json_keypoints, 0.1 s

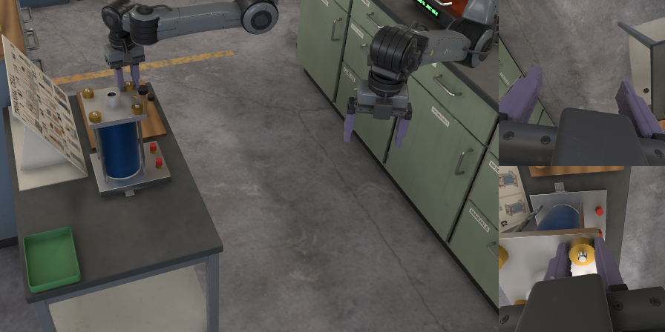R 129 -679 267, 0 0 -100, -56 83 0, 32. L 461 -55 432, 0 0 -100, 0 -100 0, 94. Base. Camera 1428 -232 1191, -74 -6 -67, -11 99 4
{"right": {"points": [128.8, -679.1, 387.2, 143.5, -700.0, 267.1, 114.5, -657.3, 267.2]}, "left": {"points": [461.0, -55.1, 551.5, 461.1, -112.2, 431.5, 461.0, 1.8, 431.5]}, "base": [0.0, 0.0, 0.000]}

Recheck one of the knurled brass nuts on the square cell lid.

{"right": {"points": [128.9, -679.0, 387.2, 138.4, -695.7, 267.2, 119.9, -661.3, 267.3]}, "left": {"points": [461.0, -55.0, 551.6, 461.1, -112.0, 431.6, 461.0, 2.0, 431.6]}}
